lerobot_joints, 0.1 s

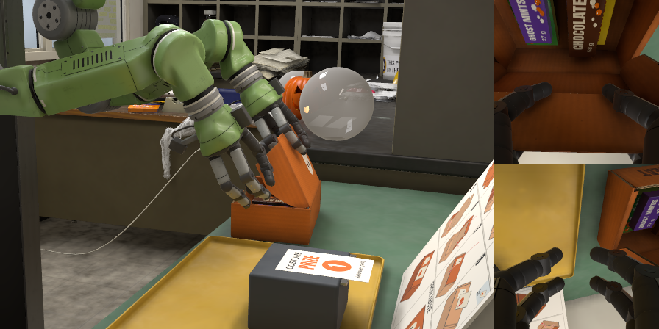R joints -18 -56 81 81 30 -89 -45, 456 -54 116, 48 23 -84, -5 97 24, 28, tips 18 -22 147, 18 22 147, -18 22 146, -18 -22 147. L joints -10 -43 60 101 22 -97 -49, 482 156 144, 61 2 -79, -4 100 0, 52, tips 18 34 147, 18 -34 146, -18 -35 147, -18 35 147. Torso joints 700. Base. Camera 669 -995 369, -23 95 -22, 97 24 3
{"right_j1.pos": -18.5, "right_j2.pos": -55.8, "right_j3.pos": 81.5, "right_j4.pos": 80.8, "right_j5.pos": 30.1, "right_j6.pos": -88.5, "right_j7.pos": -44.8, "right_grip.pos": 22, "right_thumb_x.pos": 18.4, "right_thumb_y.pos": -22.0, "right_thumb_z.pos": 146.5, "right_index_x.pos": 18.4, "right_index_y.pos": 22.3, "right_index_z.pos": 146.7, "right_middle_x.pos": -18.4, "right_middle_y.pos": 22.3, "right_middle_z.pos": 146.4, "right_ring_x.pos": -18.4, "right_ring_y.pos": -22.2, "right_ring_z.pos": 146.6, "left_j1.pos": -10.5, "left_j2.pos": -43.4, "left_j3.pos": 60.1, "left_j4.pos": 100.9, "left_j5.pos": 21.9, "left_j6.pos": -97.2, "left_j7.pos": -48.9, "left_grip.pos": 41, "left_thumb_x.pos": 18.3, "left_thumb_y.pos": 34.1, "left_thumb_z.pos": 146.6, "left_index_x.pos": 18.4, "left_index_y.pos": -33.9, "left_index_z.pos": 146.2, "left_middle_x.pos": -18.4, "left_middle_y.pos": -35.0, "left_middle_z.pos": 146.5, "left_ring_x.pos": -18.4, "left_ring_y.pos": 34.5, "left_ring_z.pos": 146.5, "t1.pos": 700.3, "forward.pos": 0.0, "left.pos": 0.0, "turn_left.pos": 0.0}

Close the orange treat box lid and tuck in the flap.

{"right_j1.pos": -8.9, "right_j2.pos": -48.1, "right_j3.pos": 80.5, "right_j4.pos": 73.2, "right_j5.pos": 49.9, "right_j6.pos": -96.2, "right_j7.pos": -48.9, "right_grip.pos": 23, "right_thumb_x.pos": 18.4, "right_thumb_y.pos": -21.7, "right_thumb_z.pos": 146.8, "right_index_x.pos": 18.4, "right_index_y.pos": 22.6, "right_index_z.pos": 146.8, "right_middle_x.pos": -18.4, "right_middle_y.pos": 22.6, "right_middle_z.pos": 146.1, "right_ring_x.pos": -18.4, "right_ring_y.pos": -22.3, "right_ring_z.pos": 147.1, "left_j1.pos": -10.8, "left_j2.pos": -44.4, "left_j3.pos": 60.2, "left_j4.pos": 101.3, "left_j5.pos": 20.9, "left_j6.pos": -95.7, "left_j7.pos": -49.3, "left_grip.pos": 40, "left_thumb_x.pos": 18.2, "left_thumb_y.pos": 34.4, "left_thumb_z.pos": 146.8, "left_index_x.pos": 18.4, "left_index_y.pos": -33.4, "left_index_z.pos": 146.0, "left_middle_x.pos": -18.4, "left_middle_y.pos": -29.7, "left_middle_z.pos": 146.6, "left_ring_x.pos": -18.4, "left_ring_y.pos": 30.9, "left_ring_z.pos": 146.7, "t1.pos": 698.0, "forward.pos": 0.1, "left.pos": -0.1, "turn_left.pos": 0.0}
